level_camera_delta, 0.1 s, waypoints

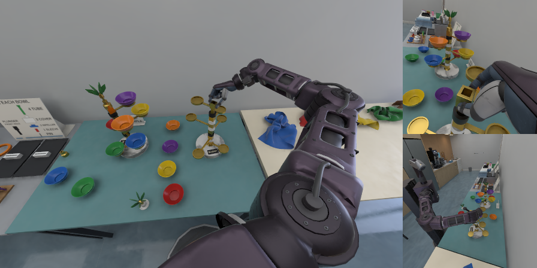R 54 356 472, -36 85 -39, -84 -12 52, 9, tips 14 25 104, 13 54 105, 5 37 53, -9 36 47, -18 35 43. Base. Head -36 49. Camera 662, 0 76 65, 100 0 0

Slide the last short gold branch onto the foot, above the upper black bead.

R500507500499500499491t502533484i507466481m500500500r500500500l501499501 B500500500 E504500
